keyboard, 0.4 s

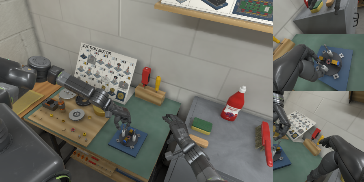R 194 717 579, -23 76 61, -16 -64 75, 96, tips 15 -12 123, 21 106 124, 4 106 125, -13 107 122, -28 104 102. L -17 783 635, 6 99 -15, -94 0 -33, 12, tips 15 -28 124, 15 -66 125, 6 -44 74, -10 -40 66, -22 -39 60. Base. Camera 868, 4 64 77, 100 -7 0

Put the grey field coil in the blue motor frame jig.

L> a54 r57 w24 i1 q5
